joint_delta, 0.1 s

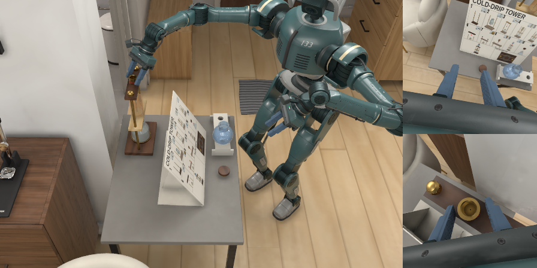R joints 90 40 -76 62 -107 68 18, 703 -314 375, 59 4 -81, 7 -100 0, 52. L joints 98 73 -77 118 -86 67 12, 477 249 424, 53 -37 -77, -57 -82 0, 39. Torso joints 419. Base. Camera 1264 866 1450, -41 -53 -74, -80 60 2

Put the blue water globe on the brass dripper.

R503506501510500506504500
